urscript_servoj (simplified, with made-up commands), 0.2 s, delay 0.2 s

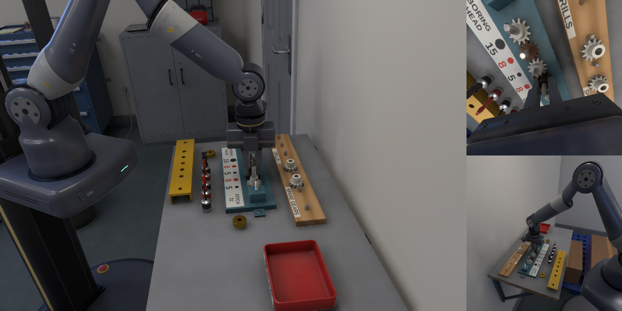R joints -22 48 82 0 50 89, 513 180 39, 0 0 -100, 92 38 0, 17. Torso joints 531. Base. Camera 815 -479 502, -41 76 -50, 90 44 -7
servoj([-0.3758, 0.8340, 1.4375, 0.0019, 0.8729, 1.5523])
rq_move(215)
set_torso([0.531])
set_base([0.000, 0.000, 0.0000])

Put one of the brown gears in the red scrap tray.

servoj([-0.3760, 0.8001, 1.4322, 0.0019, 0.9121, 1.5527])
rq_move(255)
set_base([0.000, 0.000, 0.0001])
